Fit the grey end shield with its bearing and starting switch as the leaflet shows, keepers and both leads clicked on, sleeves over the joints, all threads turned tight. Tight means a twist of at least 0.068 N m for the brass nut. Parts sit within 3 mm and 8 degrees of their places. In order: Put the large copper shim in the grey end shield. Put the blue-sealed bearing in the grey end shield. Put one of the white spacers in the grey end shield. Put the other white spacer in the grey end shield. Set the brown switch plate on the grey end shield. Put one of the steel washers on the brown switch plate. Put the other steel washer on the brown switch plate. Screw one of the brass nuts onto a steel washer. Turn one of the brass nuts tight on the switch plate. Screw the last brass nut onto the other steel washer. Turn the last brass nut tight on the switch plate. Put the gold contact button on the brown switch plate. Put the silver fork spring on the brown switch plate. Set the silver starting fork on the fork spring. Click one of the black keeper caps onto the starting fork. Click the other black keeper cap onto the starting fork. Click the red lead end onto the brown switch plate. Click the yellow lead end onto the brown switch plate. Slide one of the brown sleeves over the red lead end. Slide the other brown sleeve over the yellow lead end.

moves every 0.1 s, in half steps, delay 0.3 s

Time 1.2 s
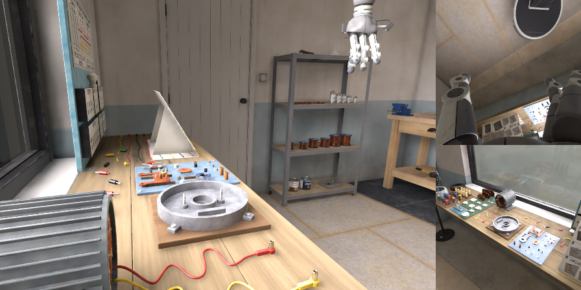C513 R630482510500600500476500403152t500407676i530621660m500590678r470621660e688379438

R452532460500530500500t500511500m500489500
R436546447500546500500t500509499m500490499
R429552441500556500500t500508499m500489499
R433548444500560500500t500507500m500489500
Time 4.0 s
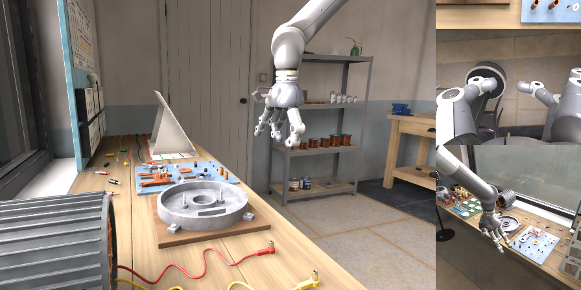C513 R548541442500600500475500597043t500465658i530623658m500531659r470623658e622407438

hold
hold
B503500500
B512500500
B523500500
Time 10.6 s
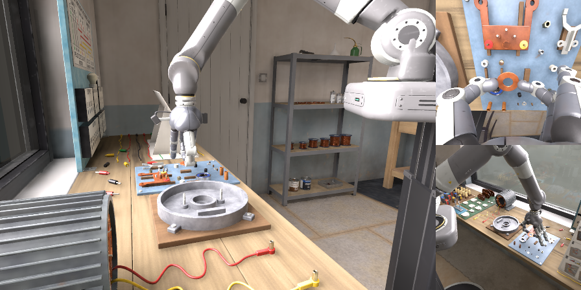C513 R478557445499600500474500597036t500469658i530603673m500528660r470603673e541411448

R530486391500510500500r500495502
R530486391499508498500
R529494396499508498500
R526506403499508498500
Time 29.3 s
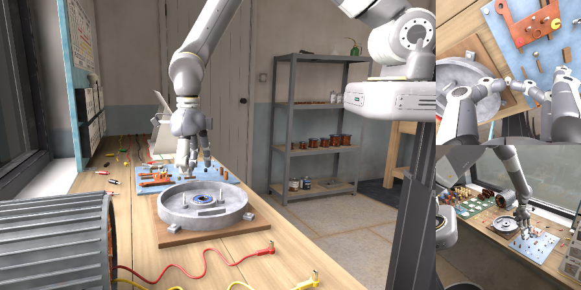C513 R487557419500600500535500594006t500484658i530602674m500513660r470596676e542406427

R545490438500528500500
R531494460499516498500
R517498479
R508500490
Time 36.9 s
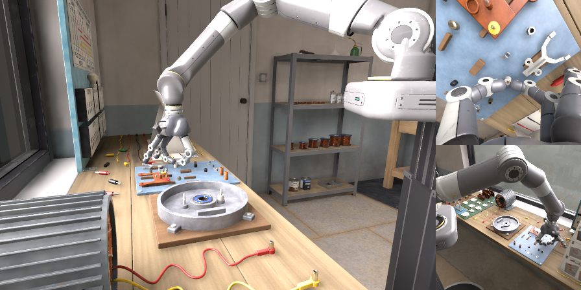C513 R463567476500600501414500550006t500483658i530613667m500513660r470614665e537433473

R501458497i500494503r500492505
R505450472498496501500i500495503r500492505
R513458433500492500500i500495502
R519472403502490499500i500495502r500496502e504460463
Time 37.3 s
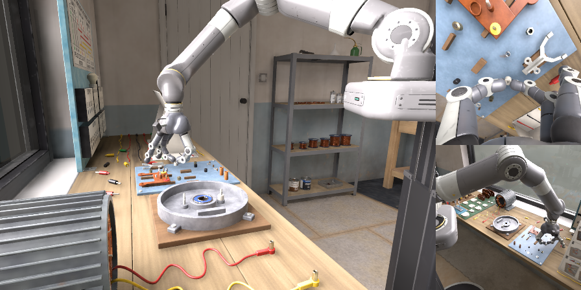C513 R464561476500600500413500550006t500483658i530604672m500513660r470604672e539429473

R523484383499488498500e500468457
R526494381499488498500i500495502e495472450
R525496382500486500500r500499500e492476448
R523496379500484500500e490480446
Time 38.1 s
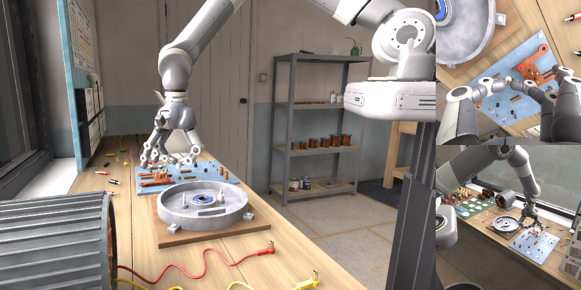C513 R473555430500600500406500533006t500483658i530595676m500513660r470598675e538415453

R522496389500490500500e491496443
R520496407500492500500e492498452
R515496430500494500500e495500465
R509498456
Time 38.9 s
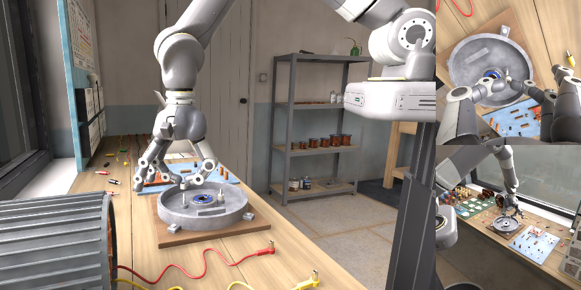C513 R481554392500600501402500522006t500483658i530595676m500513660r470595676e536414434

hold
R500500500
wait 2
R500508500
R501514497
R501516497499500498500
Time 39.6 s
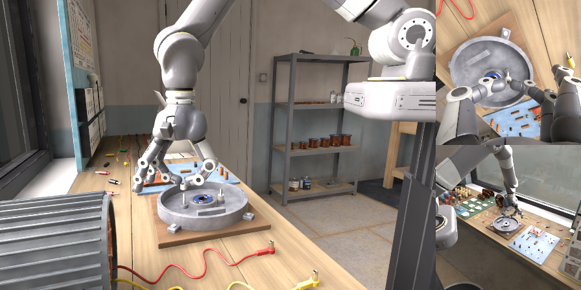C513 R481553392500600501402500522006t500483658i530595676m500513660r470595676e536414434

R500514500
R501516502497498495500
R500516500496498493500
R498514501497500495500
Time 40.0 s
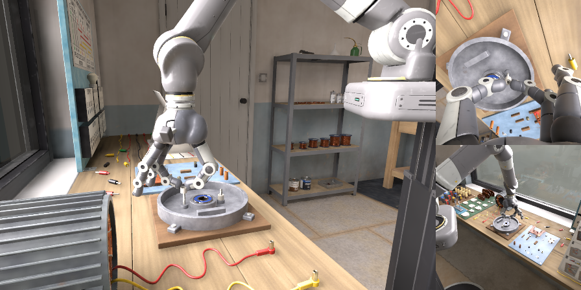C513 R481556392501600500402501522006t500483658i530595676m500513660r470595676e534416433

R498514501
R500514500
R500514500
R500510500
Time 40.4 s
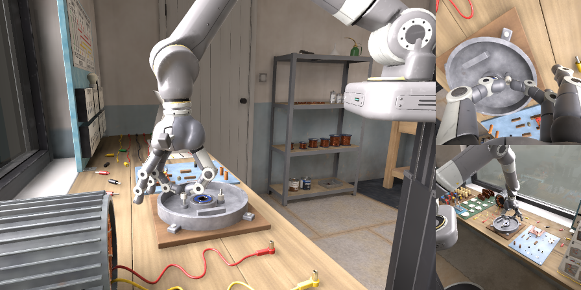C513 R481560392505600498402505521006t500483658i530595676m500513660r470595676e532420435

hold
hold
hold
Rt500502499m500497499
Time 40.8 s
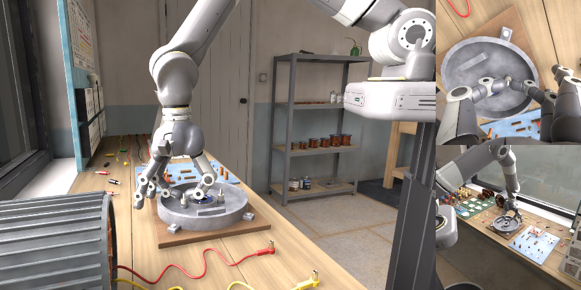C513 R481562392505600498402505521006t500483658i530595676m500513660r470595676e531421435

Rt500500499m500499500
Rt500498500m500502500
Rt500497500m500503500
Rt500496500m500505500
Ri500508496r500509496
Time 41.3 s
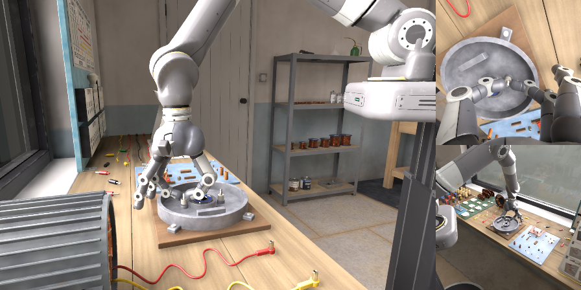C513 R481562392505600498402505521007t500483658i530595676m500513661r470595676e531421435

Rt500499500i500516491r500519490
Ri500517490r500523486
R501494502i500516490r500518487
R501486502i500513491r500510492
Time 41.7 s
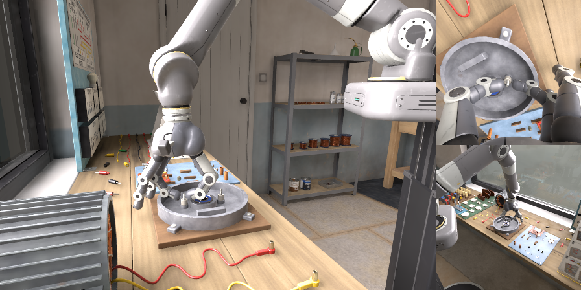C513 R481562392505600498402505521015t500480658i530602673m500517661r470603673e531421435

R500480500i500510492r500507494
R500478500i500508494r500505496
R500482500
Rm500500499
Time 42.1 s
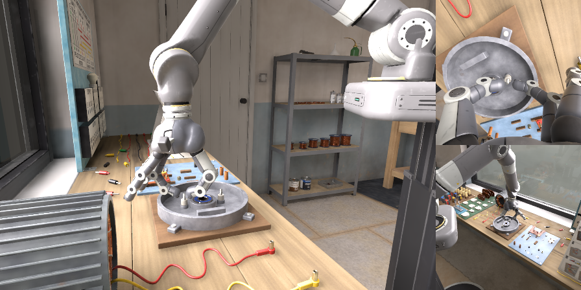C513 R481559392505600498402505521015t500480658i530619661m500518661r470621660e532419435

hold
R500500500
hold
R497500509500504500500t500492499m500508500
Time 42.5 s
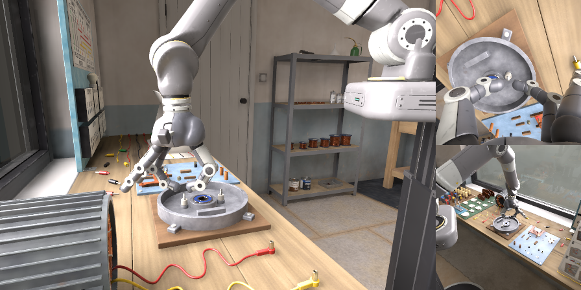C513 R481557392505600498402505521014t500480658i530625657m500518660r470624657e533418435

R488500525500508500500t500487501m500512500
R478502546500520500500m500511500
R471502568501534502500t500493500
R460502584501548502500
R455502595501562502500e500508536
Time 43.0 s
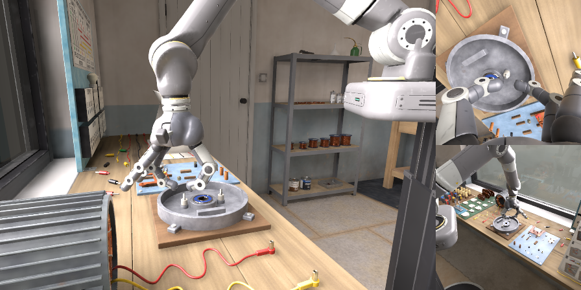C513 R478557397505600498404505529033t500470659i530624657m500527660r470624657e533418437

R454504600502570503500e500510532
R452504602505572504500e498512526
R455504598504566502500e494516521
R457504591504556502500e493518519
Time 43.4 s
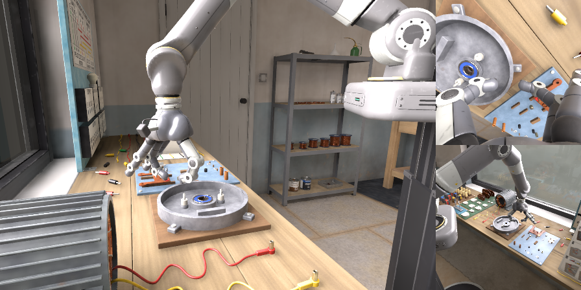C513 R469558418502600497427503568039t500468658i530624657m500530660r470624657e533420444

R461502579504542502500e494518516
R472500559503526501500
R484500537501514502500
R489500519501506502500
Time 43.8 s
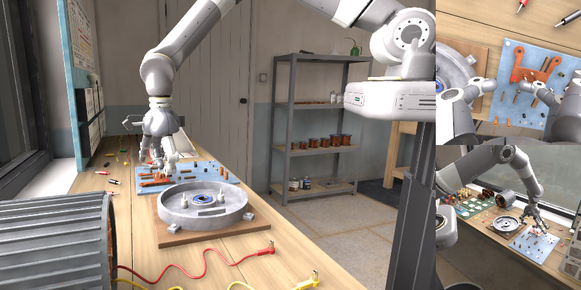C513 R459559438501600500463501593039t500468658i530624657m500530660r470624657e532424449

R495500511
hold
hold
hold
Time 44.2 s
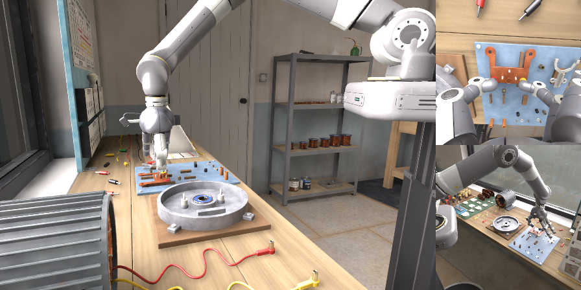C513 R456559444500600500469500595039t500468658i530624657m500530660r470624657e531426451

R500512500
R500526500
R500528500
R500520500
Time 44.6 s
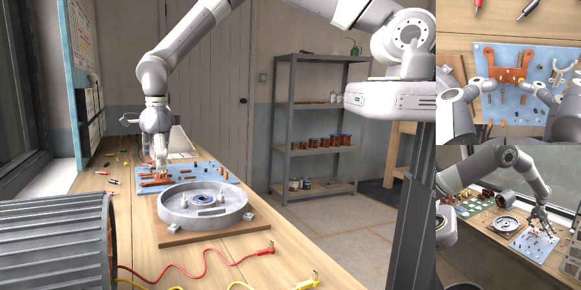C513 R456561444500600500469500595039t500468658i530624657m500530660r470624657e531426451

hold
R500502500
hold
hold
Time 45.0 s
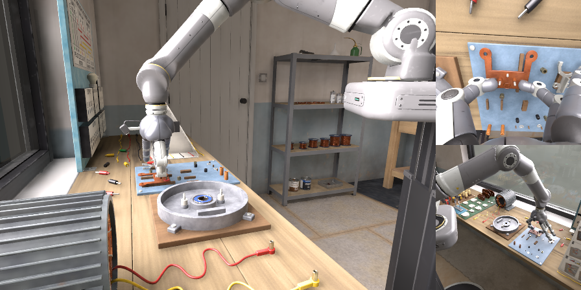C513 R456564444500600500469500595039t500468658i530624657m500530660r470624657e529429451

Rt500506500m500496500
Rt500507500m500495500
hold
Rt500501500m500495500
Rt500503498i500498501m500492497r500499501
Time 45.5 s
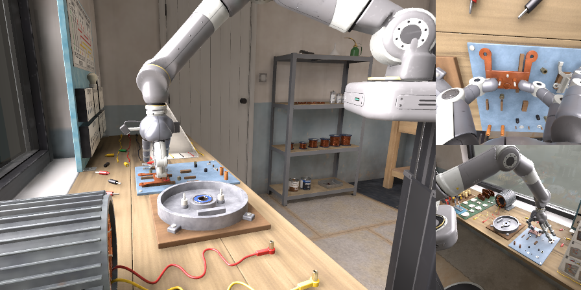C513 R456564444500600500469500595033t500471658i530624657m500527660r470624657e529429451

Rt500509495i500495504m500483492r500495504
Rt500514492i500493506m500477487r500491507
Ri500492506
Rt500515492i500492506m500476487r500492506
R500498500t500515493i500492506m500476488r500492505
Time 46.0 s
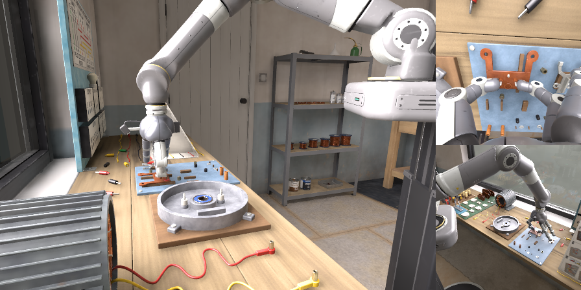C513 R456564444500600500469500595031t500472658i530620661m500526660r470619661e529429451

R500492500t500514493i500492505m500477488r500492505
R500480500500502500500i500492505m500478489r500492505
R502466496500506500500t500513493i500492505r500492505
R516456477500518500500i500492505m500479490r500492505
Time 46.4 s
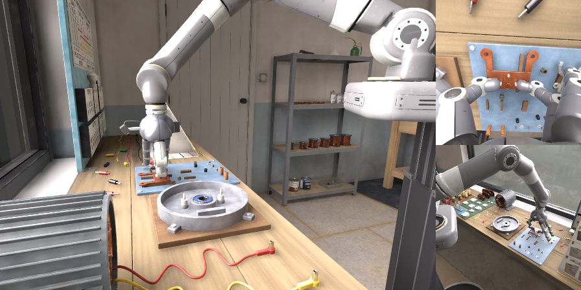C513 R456564444500600500469500595030t500472658i530611668m500526660r470610668e530429451

R529452454500534500500t500513494i500492505m500480490r500492504
R546466428500552500500t500512494i500494503r500493504
R556484412500564500500r500494503
R558496411500568500500e517462436
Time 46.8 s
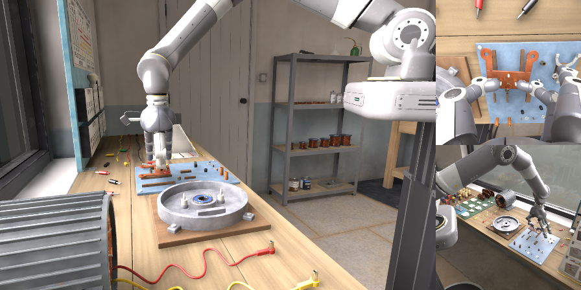C513 R460555439500600500484500599030t500472658i530601674m500526660r470601674e533420447

R556498414501570497500i500498501m500481491e517468436
R554498418501572497500e518472430
R553498417500572500500
R554498416500570500500
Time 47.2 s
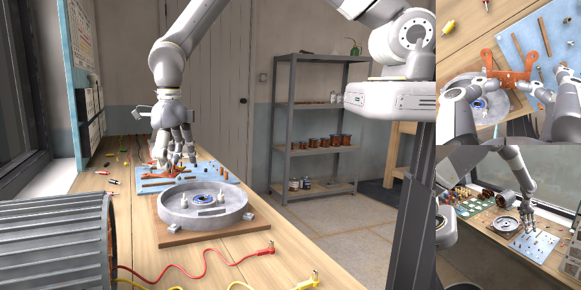C513 R472553419500600500535500594030t500472658i530597675m500526660r470595676e538411432

R558498413500568500500
R556498412500564500500
R556498414502556499500
R545498431502540499500
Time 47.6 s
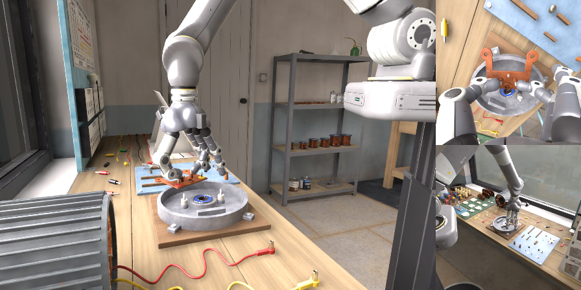C513 R484553401500600500579500562030t500472658i530596676m500526660r470595676e543405415

R533498449499524498500e524494453
R520498469499512498500e518496466
R511500483e510498479
R503500493500500500500
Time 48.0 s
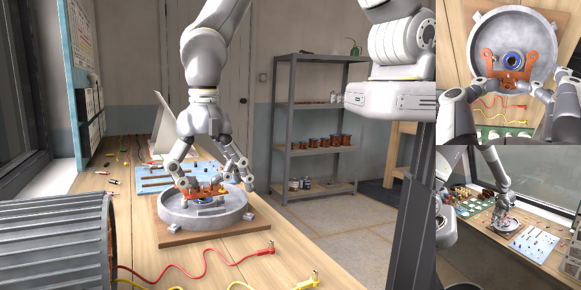C513 R494552385500600500594500533030t500472658i530596676m500526660r470595676e550403401

hold
hold
hold
Ri500509495r500508496
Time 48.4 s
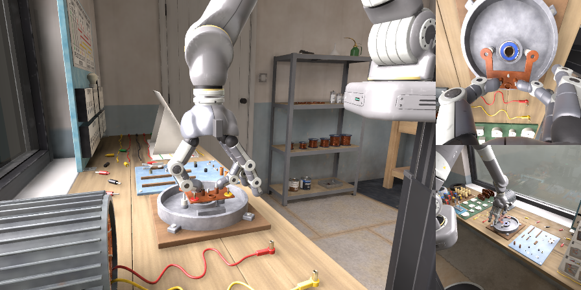C513 R496552383500600500595500531030t500472658i530596676m500526660r470595676e551403398

Ri500514492r500514492
Ri500514492r500514492
Ri500513491r500513492
Ri500513491r500513491
Ri500513490r500513490
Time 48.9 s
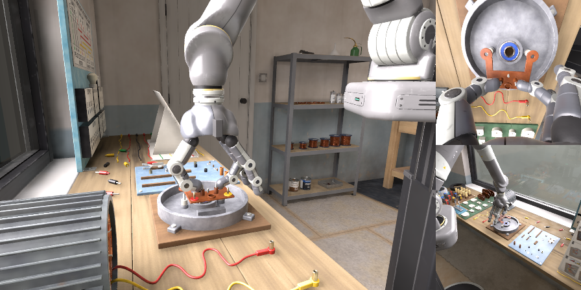C513 R496552383500600500595499531030t500472658i530605671m500526660r470604672e551403398

Ri500510492r500512490
R500500500500502500500i500507494r500509493
hold
hold
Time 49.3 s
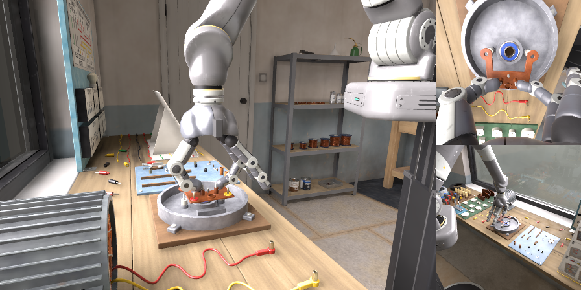C513 R496552383500600500595499531030t500472658i530621660m500526660r470619661e551403398

R501504502
R502510503e497506492
R501512502498500501500e498508489
R500512500e497506492
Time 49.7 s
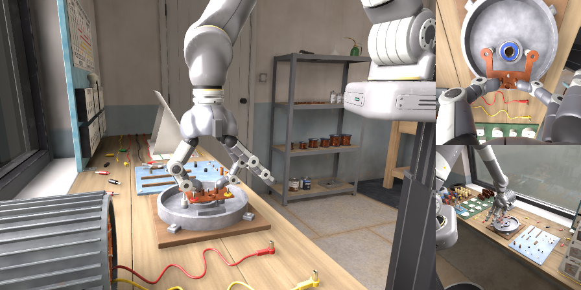C513 R496553383500600500595499530030t500472658i530626656m500526660r470626655e551403398

R501512502498500501500e496506493
R501512502e496508493
R500512500498500501500e497508492
R500512500e496508491
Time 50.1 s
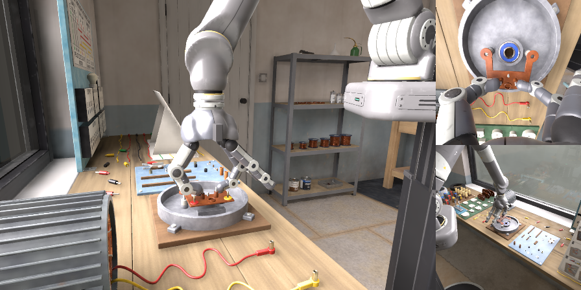C513 R496555383500600499595500530030t500472658i530626656m500526660r470626655e550405396

hold
hold
hold
R500500500t500509496m500485494
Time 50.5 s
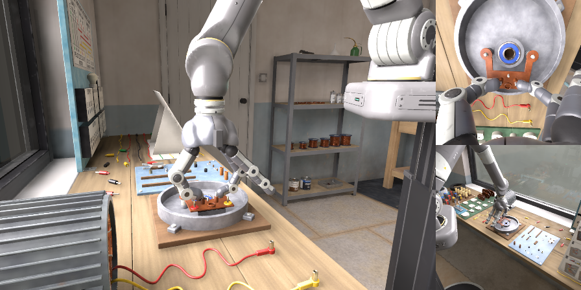C513 R496558383500600498595501530030t500472658i530626656m500526660r470626655e549406395

Rt500503499m500495498
Rt500499500m500501500
Rt500498500m500502500
Rt500496500m500504500
hold
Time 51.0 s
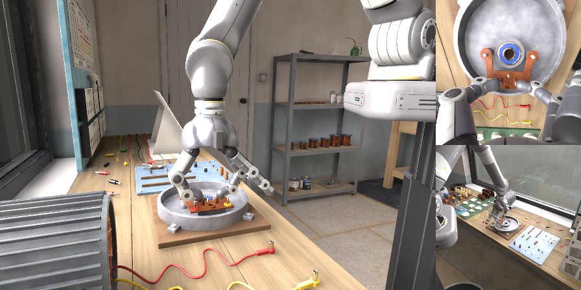C513 R496558383499600498595501530031t500472659i530626656m500526661r470626655e549406395

hold
Rt500499500i500499501r500499501
hold
R500492500m500499500
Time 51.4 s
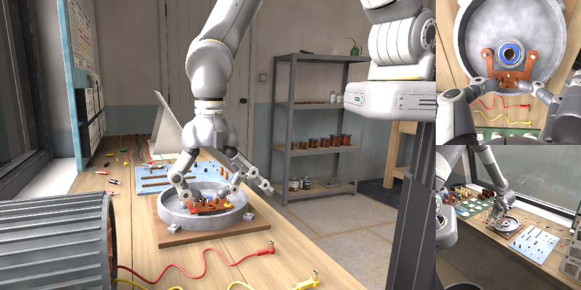C513 R496558383499600498595501530038t500469658i530626656m500529661r470626655e549406395

R500482500r500499501e514490493
R501476502m500499499e518488491
R503476501e517488493
R500486500
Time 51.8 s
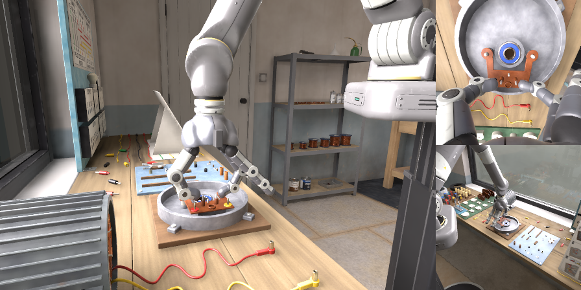C513 R496556383499600498595501530038t500468658i530625656m500529661r470625656e551405394

hold
hold
hold
R502502521t500505499m500496500e498500501
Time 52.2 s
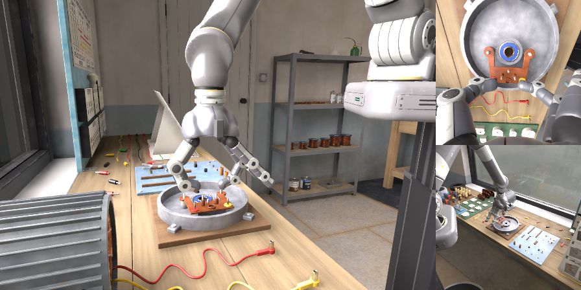C513 R496553383499600498595501530037t500468658i530625656m500529660r470625657e553403393

R501504545t500508499m500493500e497500507
R503508573500502500500t500504498i500498502m500494498r500499501
R503508594500504500500t500501500i500499500m500498500r500499500
R504510610500504500500t500502500m500496500
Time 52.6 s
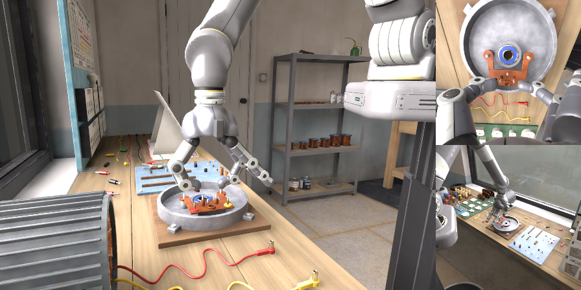C513 R496554390499600499595501530028t500473658i530625657m500524660r470625657e553403394

R504510620500504500500r500501499
R505512622502504499500t500504500m500496501
R505512622502504499500t500504500
R505512622502506499500t500504500e481506575
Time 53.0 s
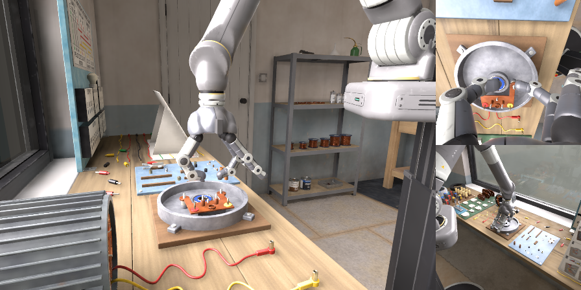C513 R497556415499600499596501527023t500474658i530620661m500520659r470621661e548402406

R505512622t500501499m500497499r500502498
R505512622500504500500t500506497i500503498m500489495r500499501
R504512620500506500500t500502500i500506495m500499500r500502498
R503512616t500503499i500504496m500496498r500501499
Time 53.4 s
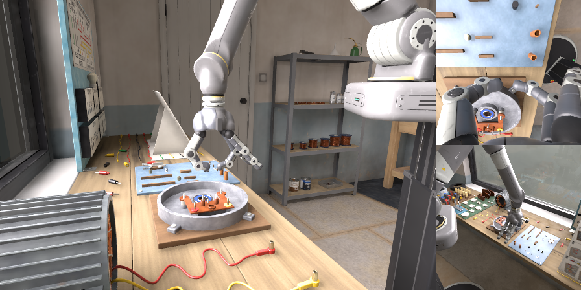C513 R498558439500600499597500524018t500478658i530619662m500518660r470623659e544404423

R503512609503504501500t500500501i500503497m500505502r500503497
R505512586r500504497
R503512558m500504502
R501512531r500503497
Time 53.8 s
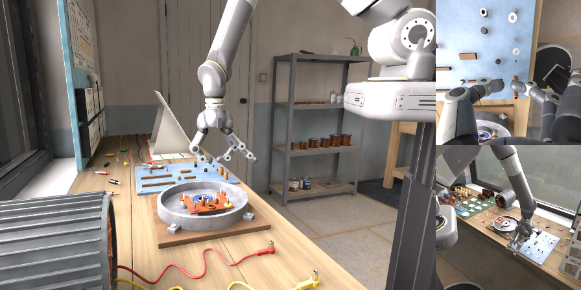C513 R499562467500600500598500521011t500480657i530623658m500515658r470621660e541407438

R499512510r500501499
R500506500
hold
R500500500
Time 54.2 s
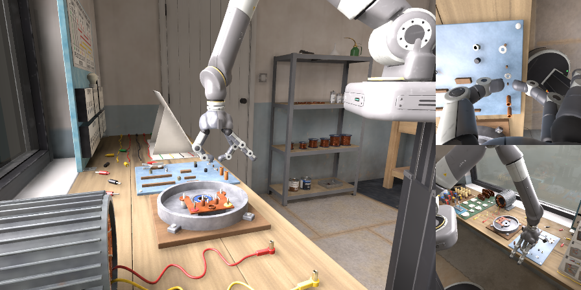C513 R499564473500600500598500521014t500480657i530624657m500518660r470625657e540410443

hold
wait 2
R501512502
R501526502
R500530500
